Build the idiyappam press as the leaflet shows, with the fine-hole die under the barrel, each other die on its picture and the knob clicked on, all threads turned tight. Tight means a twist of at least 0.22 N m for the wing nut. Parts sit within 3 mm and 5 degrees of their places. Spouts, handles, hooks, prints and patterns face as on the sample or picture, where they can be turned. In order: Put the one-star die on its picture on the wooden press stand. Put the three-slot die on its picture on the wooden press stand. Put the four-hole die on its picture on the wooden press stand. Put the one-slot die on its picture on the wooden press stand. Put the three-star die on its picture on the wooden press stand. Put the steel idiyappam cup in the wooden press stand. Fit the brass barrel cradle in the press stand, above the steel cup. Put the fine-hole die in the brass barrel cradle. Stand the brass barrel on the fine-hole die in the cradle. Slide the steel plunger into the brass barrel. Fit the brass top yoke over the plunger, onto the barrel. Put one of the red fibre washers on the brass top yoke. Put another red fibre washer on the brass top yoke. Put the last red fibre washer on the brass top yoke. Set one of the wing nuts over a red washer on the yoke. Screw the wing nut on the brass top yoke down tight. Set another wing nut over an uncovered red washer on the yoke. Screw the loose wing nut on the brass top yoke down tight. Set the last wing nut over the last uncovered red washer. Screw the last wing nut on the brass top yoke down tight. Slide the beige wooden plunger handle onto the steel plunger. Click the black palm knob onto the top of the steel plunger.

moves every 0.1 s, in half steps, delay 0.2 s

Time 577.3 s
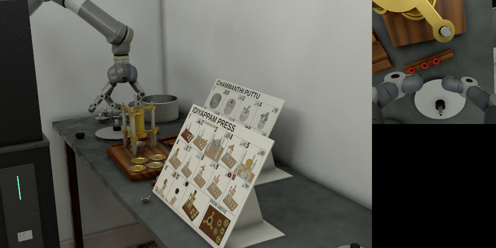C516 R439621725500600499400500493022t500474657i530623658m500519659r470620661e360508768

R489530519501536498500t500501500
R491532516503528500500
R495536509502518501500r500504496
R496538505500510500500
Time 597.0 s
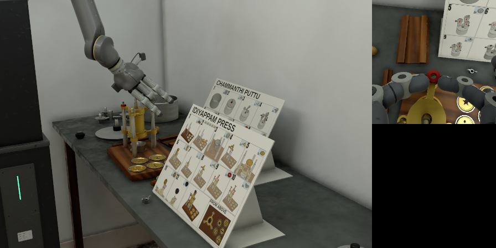C516 R467607702558574534550500413011t500481658i530595677m500515660r470595676e388467699

R497500500
hold
R497502500
R497506500
R500510500
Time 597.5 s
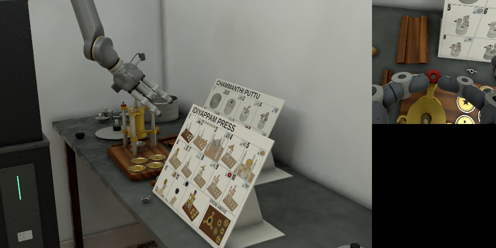C516 R466607702558574534550500413011t500481658i530595677m500515660r470595676e388467699

R500510500
R500510500
R500512500
R500510500
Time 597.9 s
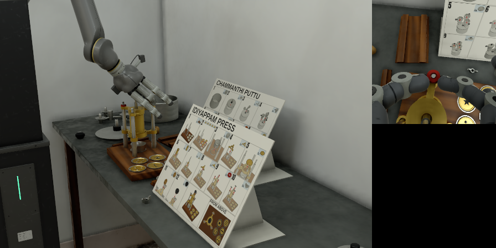C516 R466609702558574534550500413011t500481658i530595677m500515660r470595676e390469700

R500506500
hold
R500502500
hold
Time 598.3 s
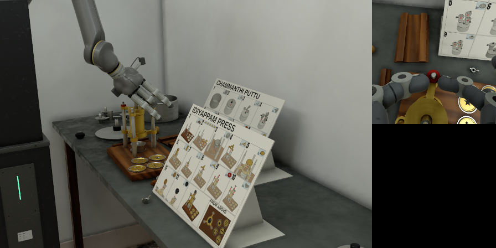C516 R466611702558574534550500413011t500481658i530595677m500515660r470595676e392470700

hold
Rt500503498m500495498
Rt500501499m500498499
Rt500499500m500501500
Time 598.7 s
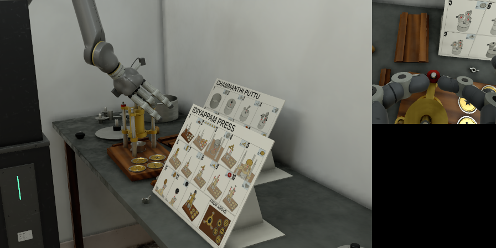C516 R466612702558574534550500413011t500481658i530595677m500515660r470595676e392470700

Rt500498500m500502500
Rt500496500m500504500
Rt500495500i500511494m500506500r500511494
Ri500517491r500519489
